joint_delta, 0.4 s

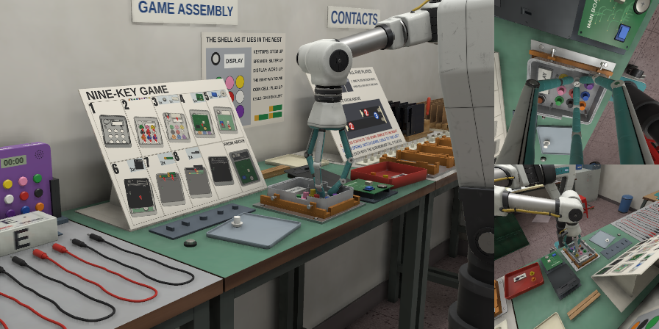R joints 107 49 -111 117 -90 76 81, 434 -146 812, 0 0 -100, -97 24 0, 15, tips 0 -14 200, 12 7 199, -12 7 199. Torso joints 266. Camera -253 887 1151, 65 -73 -22, -75 -67 1

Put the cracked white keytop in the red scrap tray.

R500500500500500500500491t500506499i496498500m504498500
